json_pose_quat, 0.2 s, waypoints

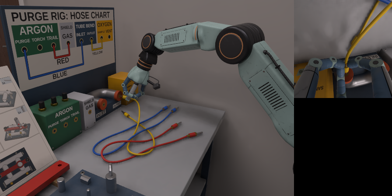R 641 -139 59, 36 17 -92, 49 80 34, 3, tips 0 -4 131, 10 12 133, -9 -1 131. Base. Camera 142 628 419, 44 -82 -36, -88 -48 2
{"arm": {"position": [0.641, -0.139, 0.059], "rotation": [0.148, 0.285, 0.937, 0.138], "gripper": 0.003, "thumb": [0.000, -0.004, 0.131], "index": [0.010, 0.012, 0.133], "middle": [-0.009, -0.001, 0.131]}, "base": [0.000, 0.000, 0.000]}

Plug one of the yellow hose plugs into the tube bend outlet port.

{"arm": {"position": [0.648, -0.139, 0.060], "rotation": [0.178, 0.279, 0.929, 0.166], "gripper": 0.018, "thumb": [0.000, 0.015, 0.114], "index": [-0.014, -0.008, 0.105], "middle": [0.018, -0.011, 0.105]}}
